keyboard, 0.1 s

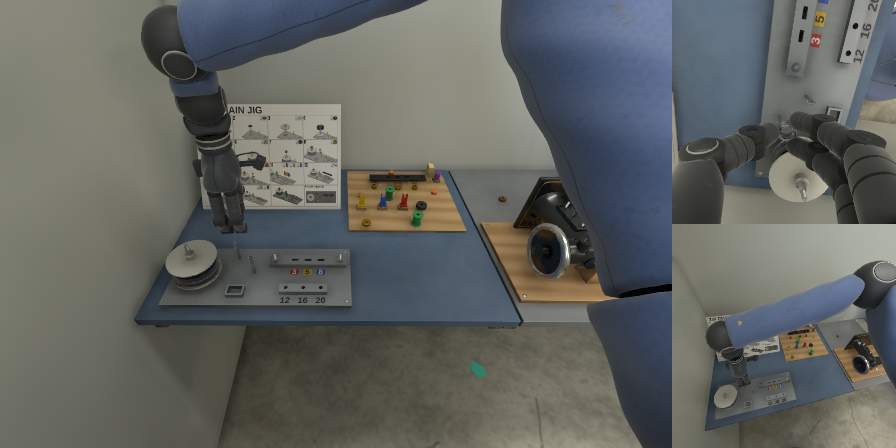R -221 451 497, 0 100 -2, 8 -2 -100, 9, tips 0 -17 176, 15 15 178, -15 14 178. Base. Head -5 43. Camera 595, 0 68 73, 100 0 0

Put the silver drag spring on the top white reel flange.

> a22 r1 s8 x9
